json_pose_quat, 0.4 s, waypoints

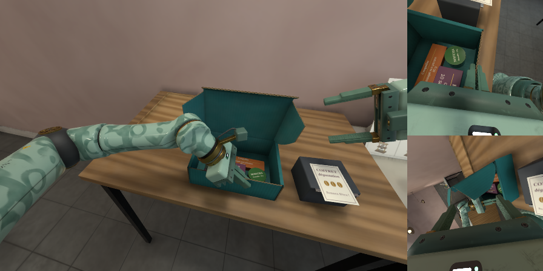R 566 -196 229, 11 87 -48, -16 -46 -87, 92. L 466 -31 64, 1 -71 -70, -100 -1 0, 3. Base. Head 14 42. Camera 202 20 456, 72 18 -67, 24 -97 0
{"right": {"position": [0.566, -0.196, 0.229], "rotation": [0.511, -0.854, 0.097, -0.007], "gripper": 0.092}, "left": {"position": [0.466, -0.031, 0.064], "rotation": [0.271, 0.657, -0.649, 0.273], "gripper": 0.003}, "base": [0.000, 0.000, 0.000], "head": [0.245, 0.735]}

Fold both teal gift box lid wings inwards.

{"right": {"position": [0.566, -0.197, 0.229], "rotation": [0.512, -0.853, 0.097, -0.008]}, "left": {"position": [0.475, -0.026, 0.064], "rotation": [0.275, 0.648, -0.658, 0.269], "gripper": 0.030}, "head": [0.246, 0.736]}
